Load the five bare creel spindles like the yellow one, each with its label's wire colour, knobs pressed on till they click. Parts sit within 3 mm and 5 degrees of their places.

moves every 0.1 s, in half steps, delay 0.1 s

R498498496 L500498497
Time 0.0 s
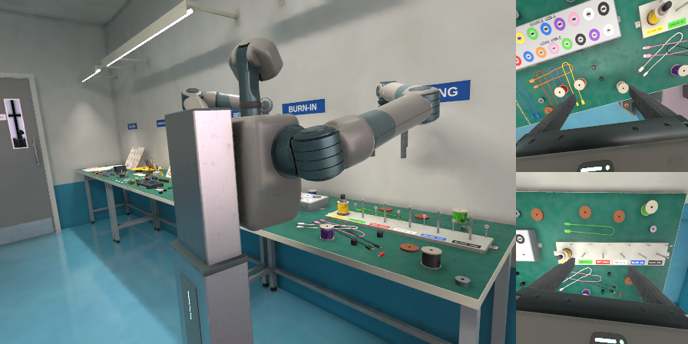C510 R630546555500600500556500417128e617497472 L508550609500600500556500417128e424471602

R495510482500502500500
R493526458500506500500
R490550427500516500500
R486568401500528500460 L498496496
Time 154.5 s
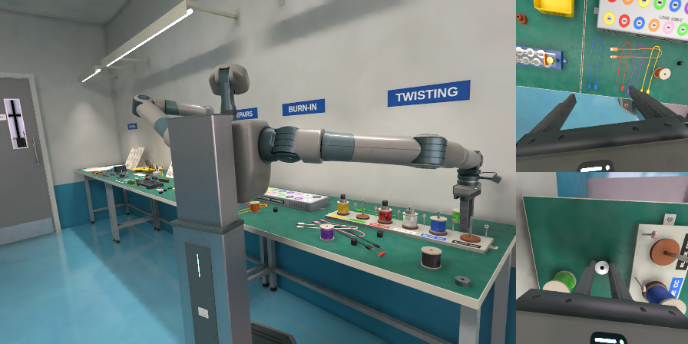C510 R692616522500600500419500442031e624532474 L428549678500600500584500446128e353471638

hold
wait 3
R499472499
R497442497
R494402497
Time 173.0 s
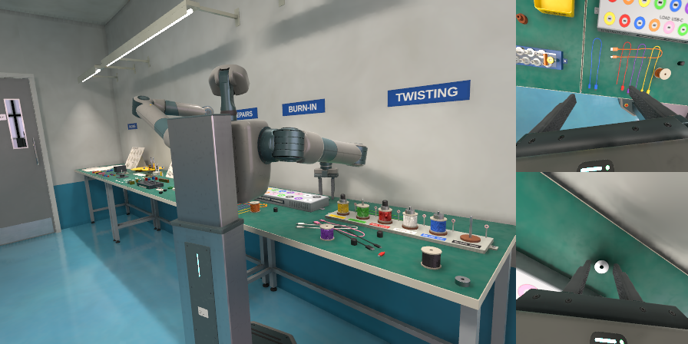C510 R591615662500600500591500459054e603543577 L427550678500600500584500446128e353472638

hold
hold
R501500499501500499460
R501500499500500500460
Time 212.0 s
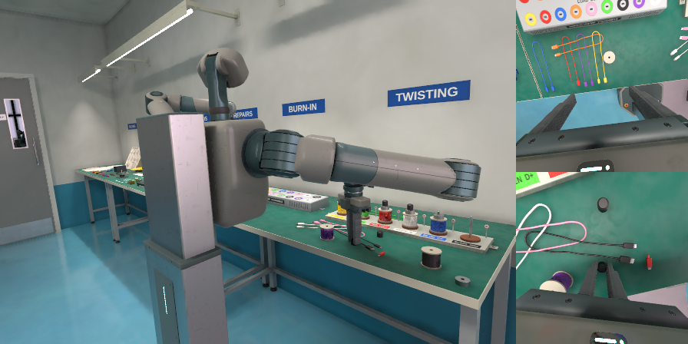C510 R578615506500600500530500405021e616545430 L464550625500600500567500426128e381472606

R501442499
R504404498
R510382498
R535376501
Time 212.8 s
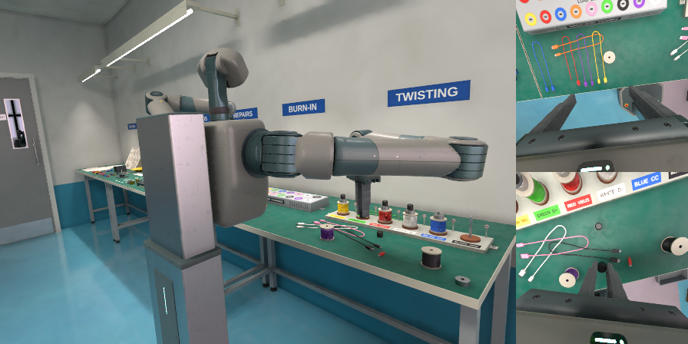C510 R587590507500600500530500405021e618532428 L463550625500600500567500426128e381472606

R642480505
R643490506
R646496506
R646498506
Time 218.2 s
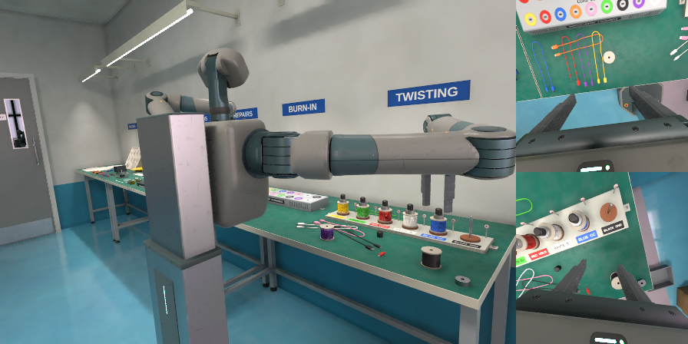C510 R637582481501600501524500403074e612525400 L464550625500600500567500426128e381472606

R421564392500506503500
R431576407
R452576435
R471566461
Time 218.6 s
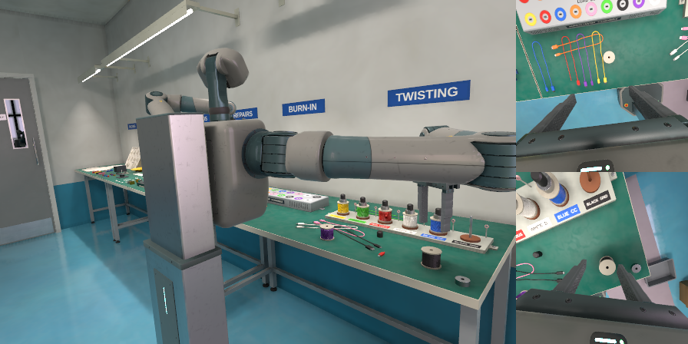C510 R625591464501600501521500402074e603527381 L464549625500600500567500426128e381472606

R485544483
hold
R496508496
R497500497
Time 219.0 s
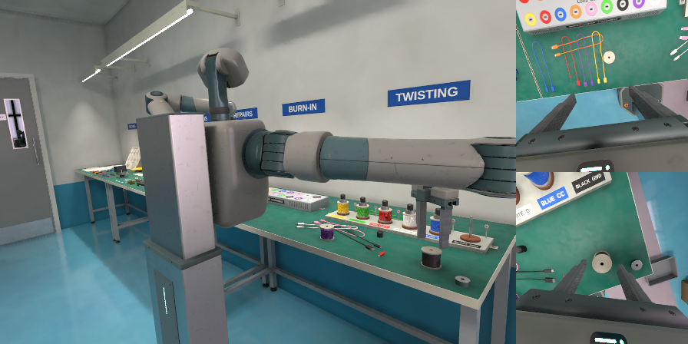C510 R622599459500600501520500402074e600528377 L464550625500600500567500426128e381472606

hold
hold
hold
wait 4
R497520500
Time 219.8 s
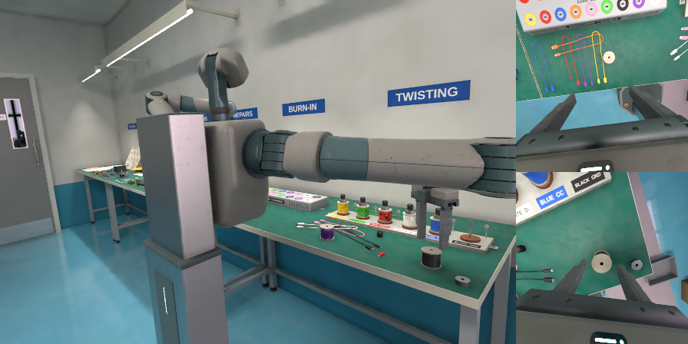C510 R621600459500600500520500402074e600528376 L464550625500600500567500426128e381472606

R497542500
R497564500
R497572500
R497562500e506512511
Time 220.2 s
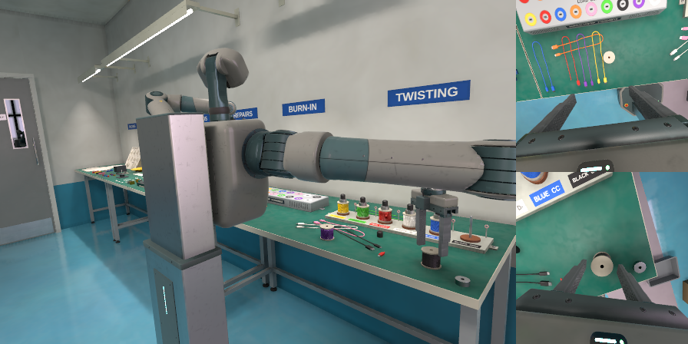C510 R621606459500600500520500402074e600529377 L464550625500600500567500426128e381472606

R499544499e504504507
R499524499
hold
hold
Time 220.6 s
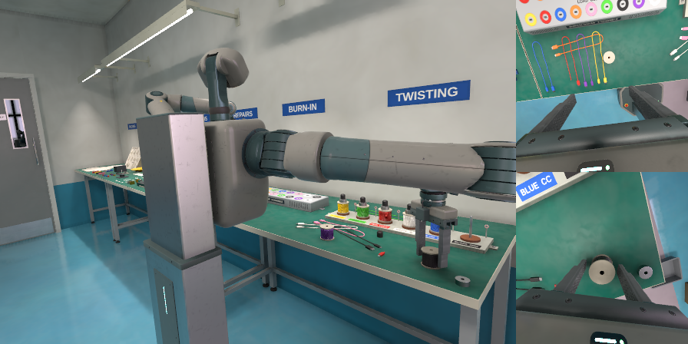C510 R621614459500600500520500402074e601531378 L464549625500600500567500426128e381472606

hold
hold
R500498500500500500460
R500498500500500500460
R500500500500500500460
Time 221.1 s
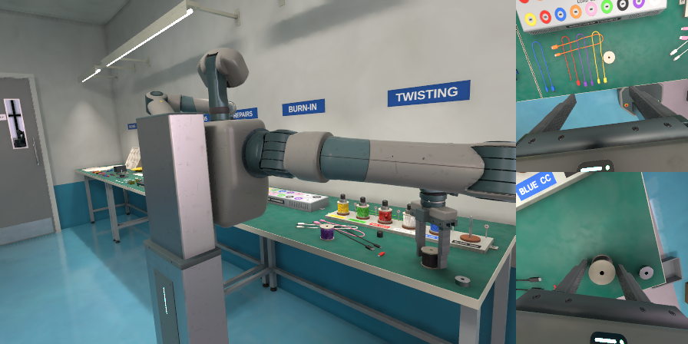C510 R621614459500600500520500402057e601531378 L464550625500600500567500426128e381472606

R499500499500500500490
R499500499500500500490
R499500499500500500490
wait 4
R497474500
R497446500
R501408501
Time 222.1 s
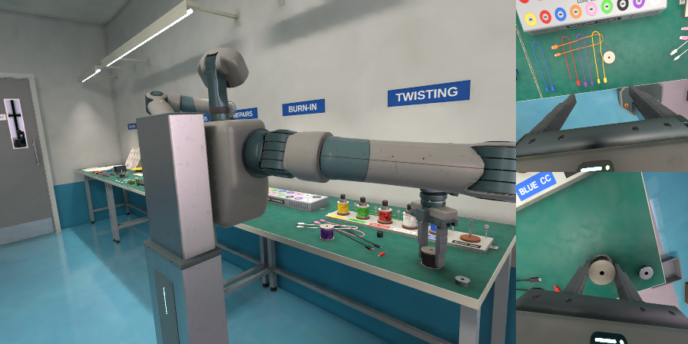C510 R621614459500600500520500402053e601531378 L464550625500600500567500426128e381472606

R506384503
R523376514
R543384527499498501500
R570406545499496501500
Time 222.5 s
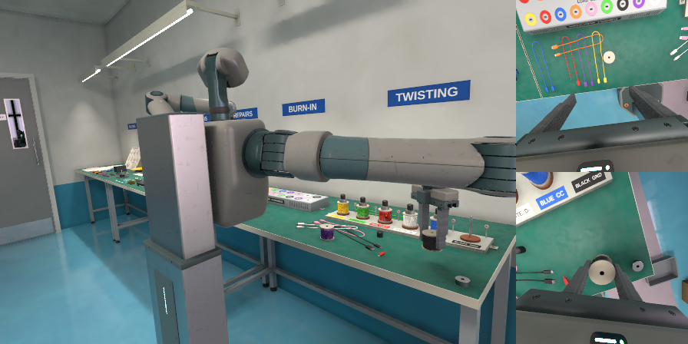C510 R622598460500600501520500402053e601527377 L464549625500600500567500426128e381472606

R591430559500494500500
R605456567500494497500e549492591
R611474569500492497500
R613486569500492497500
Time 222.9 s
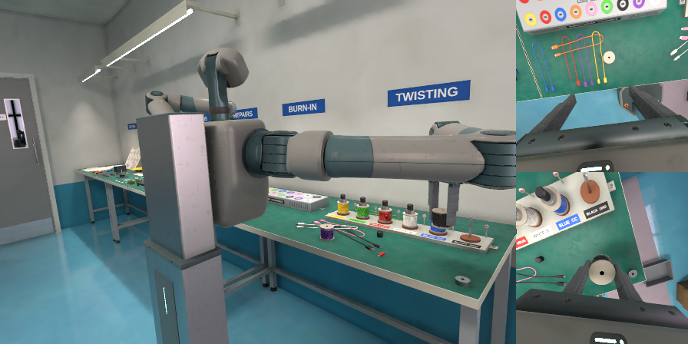C510 R635586468499600500523500403053e607526388 L464550625500600500567500426128e381472606

R615490571500492497500
R616496572500492497500
R616498572500492497500
R613502569
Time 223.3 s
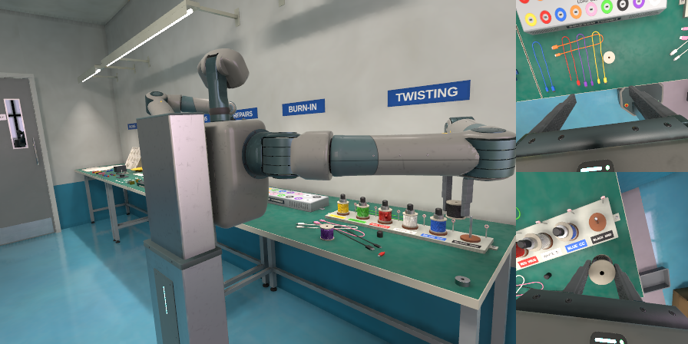C510 R654584480499600500527500404053e614526405 L464549625500600500567500426128e381472606

R605504564500494497500
R582510550
R559512537
R534510519
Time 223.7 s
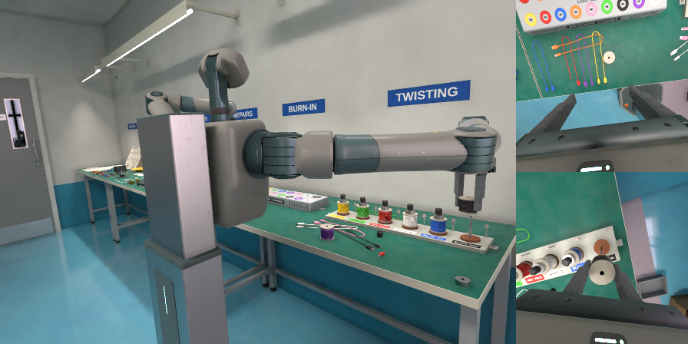C510 R671585490498600500530501405053e618526424 L464550625500600500567500426128e381472605

hold
R506502500
hold
hold
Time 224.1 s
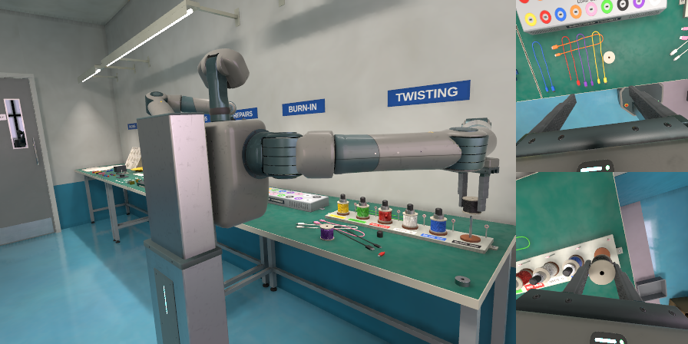C510 R675586493500600500530500405053e619526429 L464550625500600500567500426128e381472605

hold
R499506499
R499514499
R499522499
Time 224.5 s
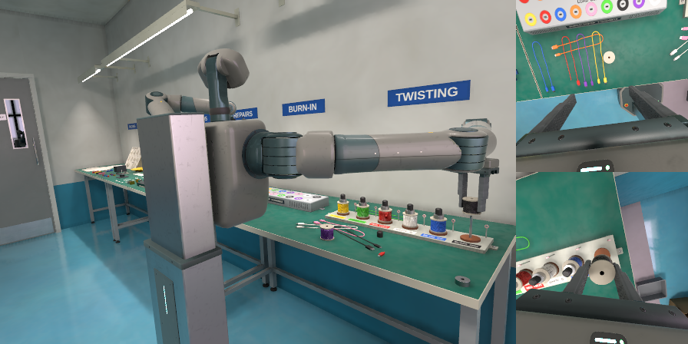C510 R675587493500600500531500405053e619526429 L464550625500600500567500426128e381472605

R499530499
R499546499
R499564499
R499580499
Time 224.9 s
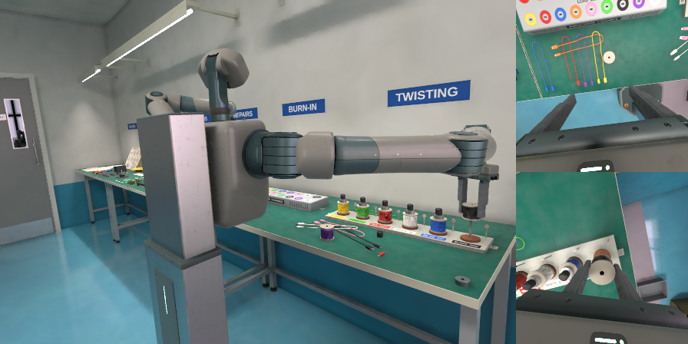C510 R675593493500600500531500405053e619529429 L464550625500600500567500426128e381472605

R499586499
R499572499
R499554499
R499530499
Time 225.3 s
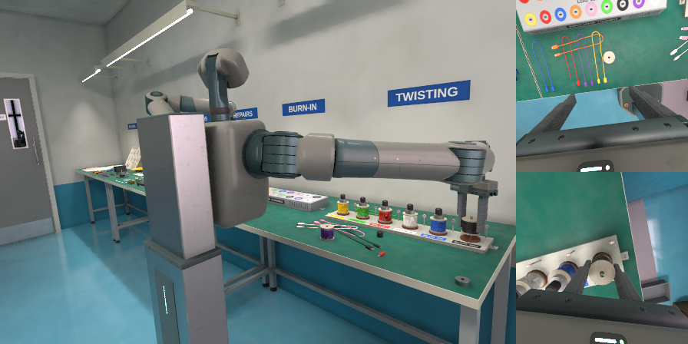C510 R675606493500600500531500405053e618534429 L464550625500600500567500426128e381472605

hold
R499502499
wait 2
R499500499500500500513
hold
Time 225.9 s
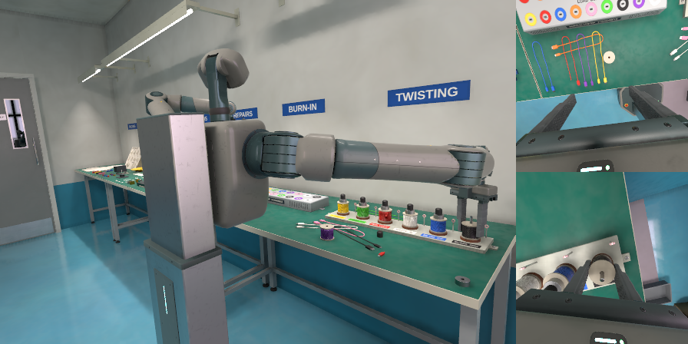C510 R675609493500600500531500405053e618536429 L464550625500600500567500426128e381472605

hold
hold
R499484499
R499458499
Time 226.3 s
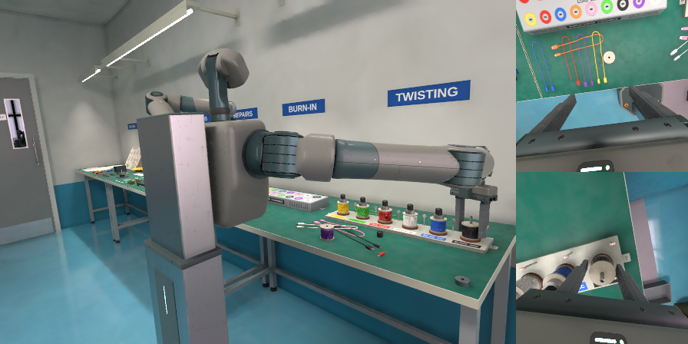C510 R675609493500600500531500405066e618536430 L464550625500600500567500426128e381472606

R496424496
R491396489
R477384472500504500500
R458392449500512500500
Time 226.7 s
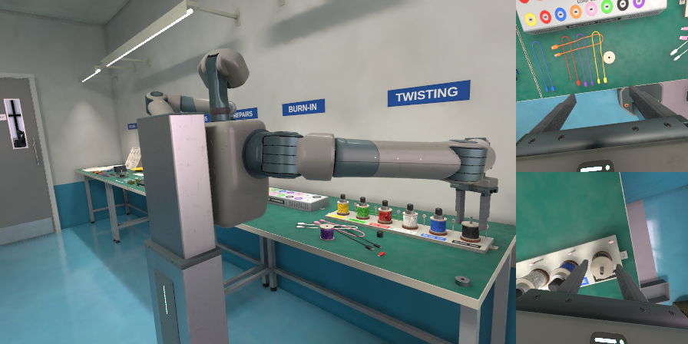C510 R675600492500600500530500405066e618532428 L464550625500600500567500426128e381472605

R439416422500522500500
R424446406500530500500e477480382
R415472395501538501488e469488371
R411492390500542503500e460490368
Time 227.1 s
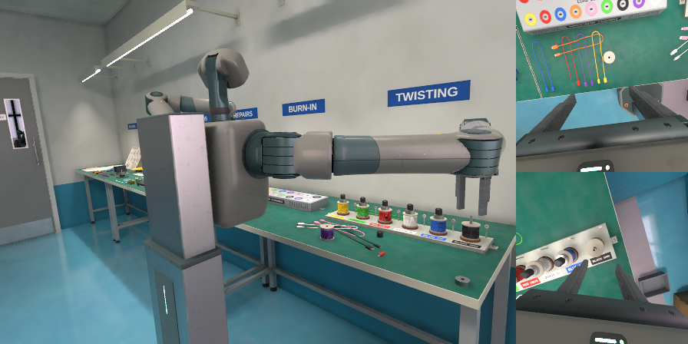C510 R667585483501600500522500402066e616527414 L464550625500600500567500426128e381472606

R410504389500546503500e454496374
R410508392500548503500
R411508393500548503500
R410510392500548503500
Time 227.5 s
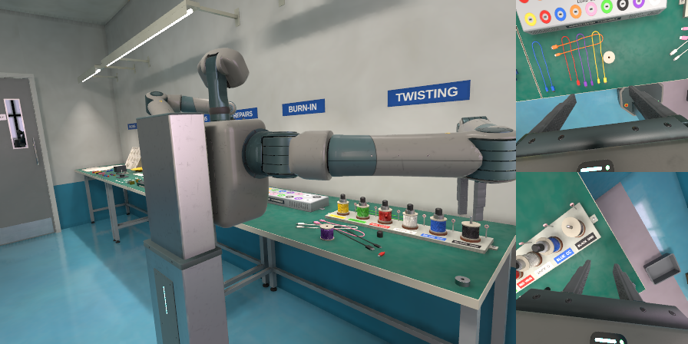C510 R654585466501600500498500400054e609525393 L464550625500600500567500426128e381472606

R410512389500548503500
R410518389500544503500
R413534395500538503500
R417552402500530500500
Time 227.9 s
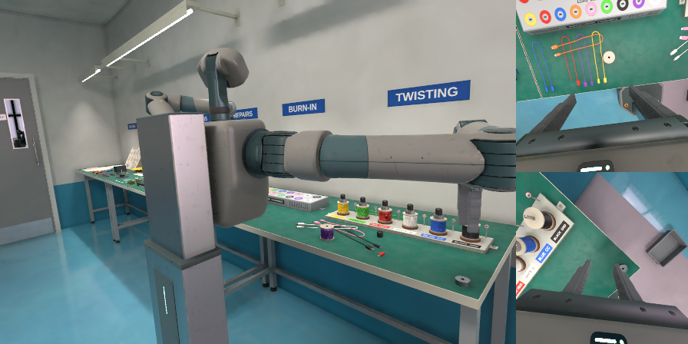C510 R640587448501600500472500404054e599525374 L464550625500600500567500426128e381472606

R430574417499520501500
R448592439
R468596461
R483582481
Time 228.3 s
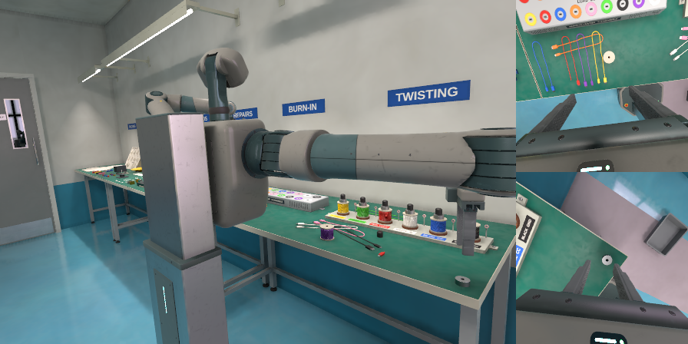C510 R628597435501600500459500409054e587523361 L464549625500600500567500426128e381472606

R493558490
R496530496
hold
hold
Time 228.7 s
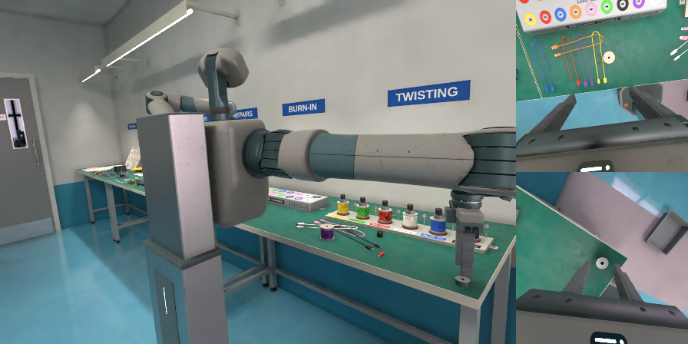C510 R627608432500600499459499409054e586523360 L464550625500600500567500426128e381472606

hold
hold
R497520500
R497540500501500499500
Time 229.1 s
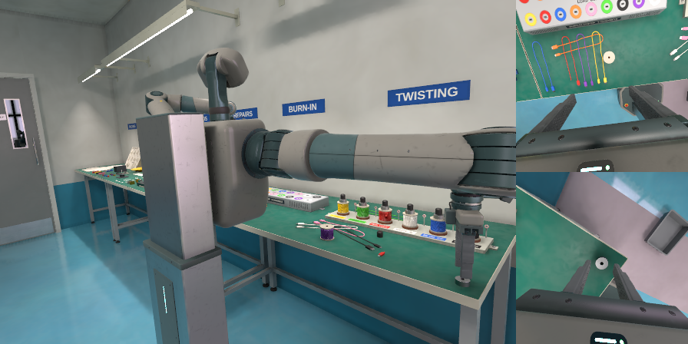C510 R626609432500600499459499409054e586523360 L464550625500600500567500426128e381472606

R496546499
R499538499
R499522499
hold
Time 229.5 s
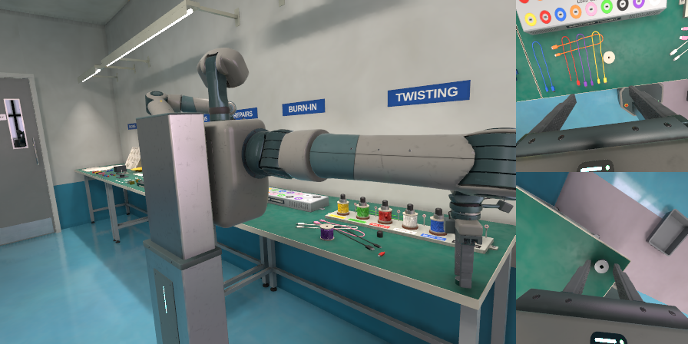C510 R626616432500600500459500409054e587524360 L464549625500600500567500426128e381472606

hold
hold
R499498499500500500460
R499498499500500500460
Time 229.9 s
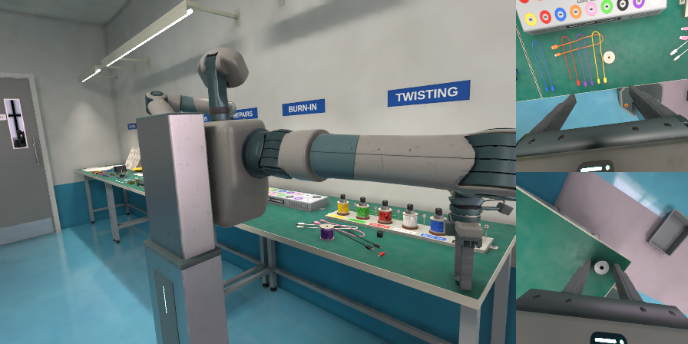C510 R626616432500600500459500409054e587524360 L464550625500600500567500426128e381472606

R499500499500500500460
hold
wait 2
R497472500
R499442501
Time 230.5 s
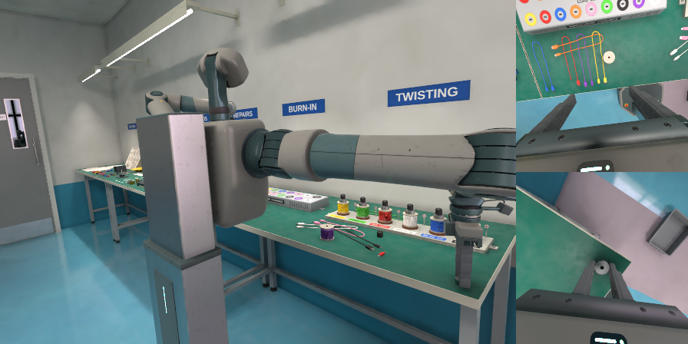C510 R626616432500600500459500409033e587524360 L464550625500600500567500426128e381472606

R502404504
R504382507
R520374525500496500500
R536384546500490500500
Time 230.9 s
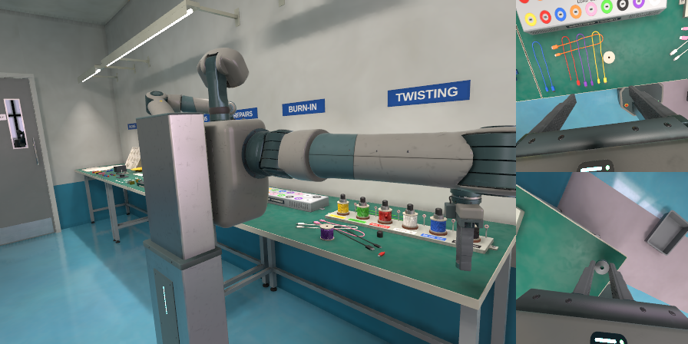C510 R627602433501600500459500409033e586523359 L464549625500600500567500426128e381472606

R556408572500480500500
R570434592500470500500e581514591
R580460604500462500500e586512607
R585478608500458500500e583510615
